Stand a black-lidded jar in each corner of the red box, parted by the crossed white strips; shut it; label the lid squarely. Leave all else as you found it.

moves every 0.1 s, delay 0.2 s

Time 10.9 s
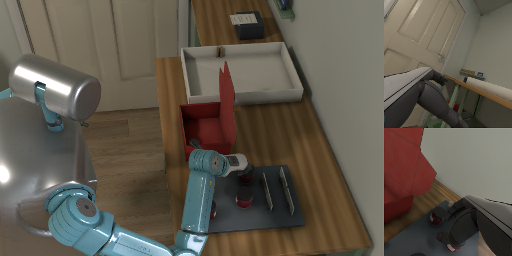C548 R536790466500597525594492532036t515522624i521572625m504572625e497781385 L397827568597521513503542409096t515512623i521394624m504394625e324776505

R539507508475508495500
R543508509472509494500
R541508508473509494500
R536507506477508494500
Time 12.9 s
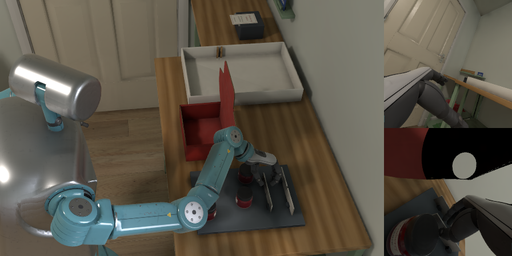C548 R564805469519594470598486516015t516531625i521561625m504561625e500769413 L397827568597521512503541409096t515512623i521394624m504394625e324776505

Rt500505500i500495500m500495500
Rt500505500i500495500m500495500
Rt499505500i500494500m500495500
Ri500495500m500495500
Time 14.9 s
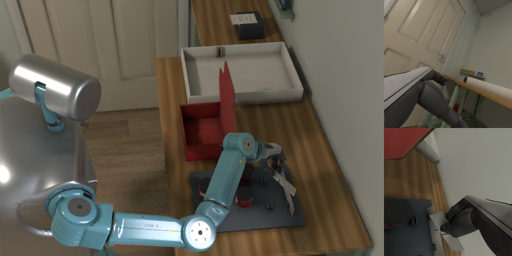C548 R569788467532594486563489577000t515540624i522553625m503553625e506763393 L397827568597521512503541409096t515512623i521394624m504394625e324776505

R509505495499468501500
R509507495499468501500
R508509495499469501500
R507510496499472501500
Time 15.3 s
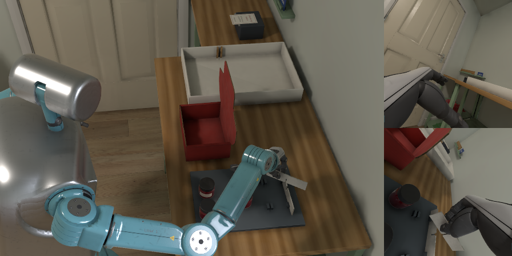C548 R573790465534594498529491595000t515540624i522553625m503553625e507761389 L397827568597521512503541409096t515512623i521394624m504394625e324776505

R506510497499475501500
R504507498499482501500
R501505499500488500500
R500502500500494500500
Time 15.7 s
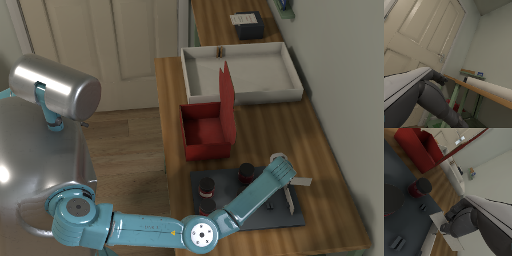C548 R575794464531595509495492600000t515540624i522553625m503553625e508758395 L397827568597521513503541409096t515512623i521394624m504394625e324776505

hold
hold
hold
R499501499500499499500
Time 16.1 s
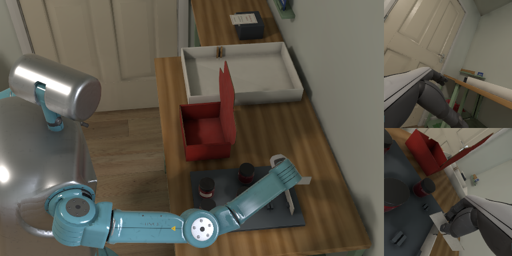C548 R575794464530595510490492599000t515540624i522553625m503553625e508757396 L397827568597521513503541409096t515512623i521394624m504394625e324776505

R499502499501498499500
R498504497503497498500
R498505496504496498500
R498506496504496498500
R498507498503497499500t502513495
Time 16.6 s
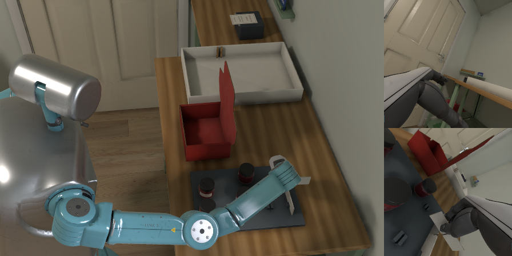C548 R575796463532594515485489598000t515540624i522553625m503553625e507760394 L397827568597521513503541409096t515512623i521394624m504394625e324776505

R498509499
R499511499
R500512500
R500514500
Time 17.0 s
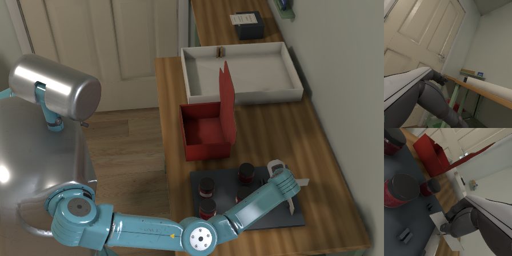C548 R574799463533593518483487598000t516540624i522553625m503553625e507762393 L397827568597521513503541409096t515512623i521394624m504394625e324776505

R500515500
R500514500
R500510500
R500507500
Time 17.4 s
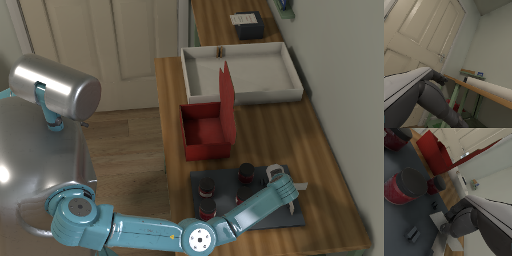C548 R574805463532593518483487598000t516540624i522553625m503553625e506764394 L397827568597521513503541409096t515512623i521394624m504394625e324776505

hold
hold
R500501500
hold
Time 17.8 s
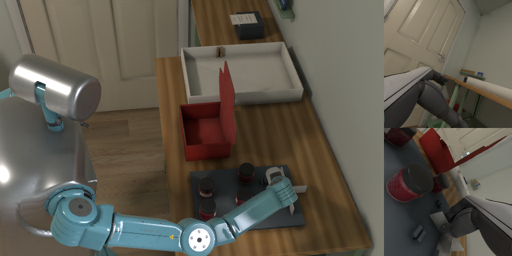C548 R574807463533593518483487598000t516540624i522553625m503553625e506765394 L397827568597521513503541409096t515512623i521394624m504394625e324776505

hold
R500500500t501506498i499495498m501497499
Rt501500500i500499500m500499500
Rt500499500i500501500m500501500
Rt500499500i500502500m500502500
Rt500499500i500503500m500503500
Rt500498500i500503500m500503500
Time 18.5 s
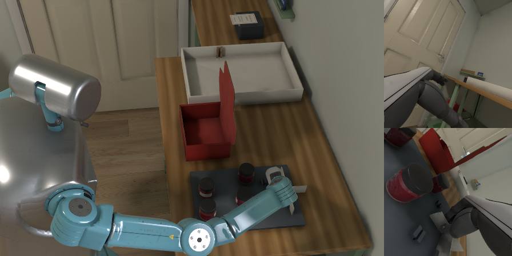C548 R574807463533593518483487598001t516538625i522554626m504554626e506765394 L397827568597521513503541409096t515512623i521394624m504394625e324776505

Rt500492500i500508500m500509500
R500499500t500487500i500513500m500513500
R500497500t500487500i500513500m500513500
R500493500
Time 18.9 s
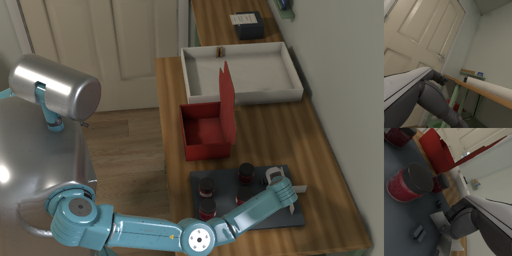C548 R574807463533593518483487598013t516533625i522560625m504561625e506765394 L397827568597521513503541409096t515512623i521394624m504394625e324776505

R501487500501502501500
R501482500502504502500
R502481499503510504500
R503483498504515506500
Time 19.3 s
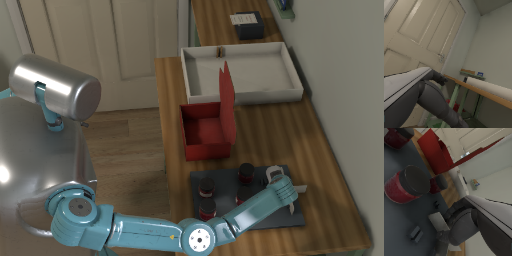C548 R574803463532593518485486598034t515522625i522571625m504571625e506764393 L397827568597521513503541409096t515512623i521394624m504394625e324776505

R505489497506521509500
R505496497507524511500
R506499497508526512500e498504487
R506500497508527511500
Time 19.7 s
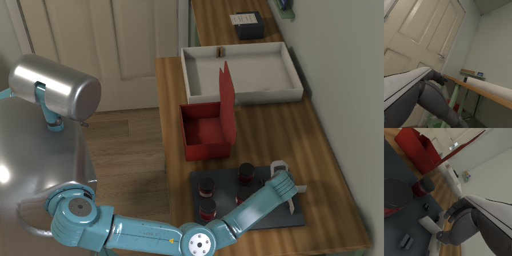C548 R575797462527595517510479597034t515522625i522571625m504571626e506765388 L397827568597521513503541409096t515512623i521394624m504394625e324776505

R506499497508527511500
R505500497508527512500
R505500496508527512500
R505500496508527512500
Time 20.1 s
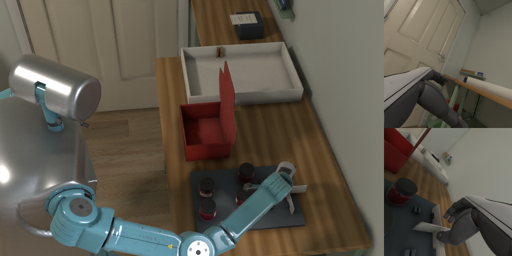C548 R577797461518597519549474584034t515522625i522571625m504571626e505766384 L397827568597521513503541409096t515512623i521394624m504394625e324776505

R506499496508527512500
R505499497508527512500
R505500497508527512500
R505500496508527511500
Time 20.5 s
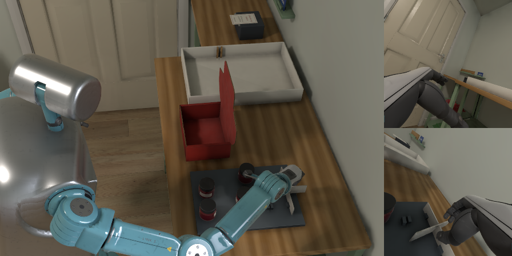C548 R580797459508596526583479552034t515522625i522571625m504571626e505768384 L397827568597521513503541409096t515512623i521394624m504394625e324776505

R505500497507525510500
R504500497506521509500
R503500498504515507500
R501500499503510504500
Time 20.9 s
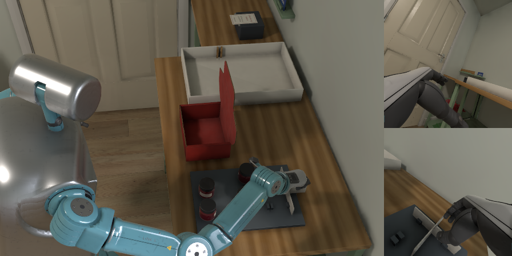C548 R581797458505595532597488521034t515522625i522571625m504571626e504769387 L397827568597521513503541409096t515512623i521394624m504394625e324776505

hold
hold
hold
R500503500500501500500t500507500i499495500m500494500
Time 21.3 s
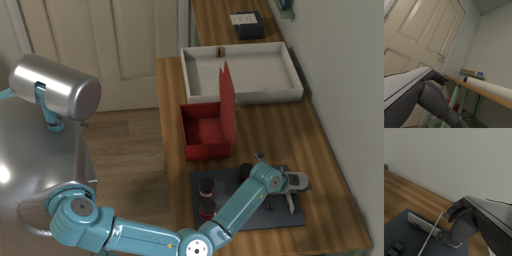C548 R582797458504594535599492509034t515522625i522571625m504571626e504769389 L397827568597521513503541409096t515512623i521394624m504394625e324776505

R500506500500502500500
R500512500500503500500i500495500m500494500
R500517500500503500500t500505500i500494500m500494500
R500520500500503500500t500504500i500495500m500494500
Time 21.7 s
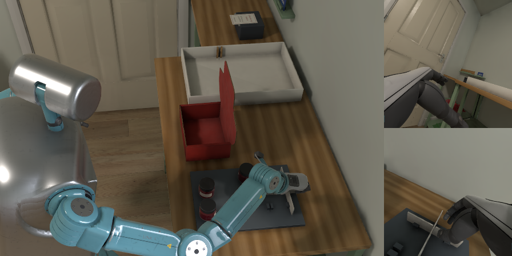C548 R582799458505594535599492506023t516528625i521566626m504566626e504770389 L397827568597521513503541409096t515512623i521394624m504394625e324776505

R500517500500503500500t500504500i500494500m500494500
R500512500t499505500i500494500m500494500
R499507500t499505500i500494500m500494500
Rt500505500i500494500m500494500
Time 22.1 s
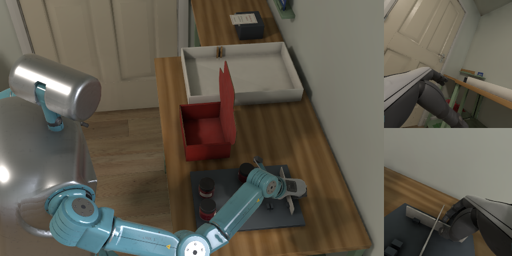C548 R582806458506594535600492503009t515534625i521558626m504557626e502773390 L397827568597521513503541409096t515512623i521394624m504394625e324776505

Rt500505500i500494500m500494500
Rt500505500i500495500m500499500
Rt500503499i500497499m501497499
Rt501508497i500495497m501496497
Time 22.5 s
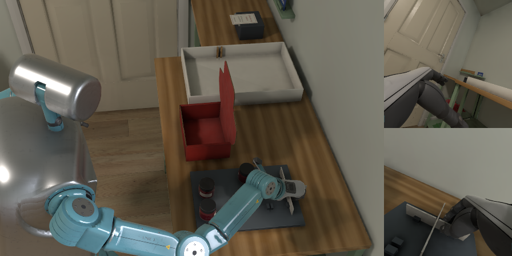C548 R582807458506594535600492503001t515538625i521553626m504554627e502774390 L397827568597521513503541409096t515512623i521394624m504394625e324776505

Rt501512495i499492496m501494496
R500498500t501514495i499493497m500494497
R499494500i499494497 L500500500
R499486500t502514495i500495497
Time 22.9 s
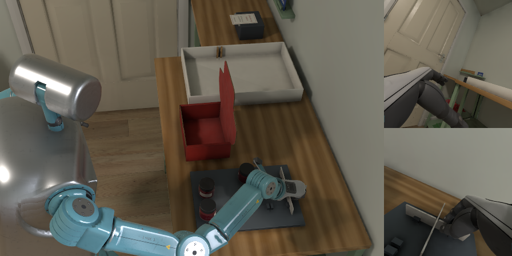C548 R582806458506594535600492503000t515538625i521550625m504552625e502774390 L397827568597521513503541409096t515512623i521394624m504394625e324776505

R498478499i500495497e505489496
R493471496
R486467492
R476467488500499501500
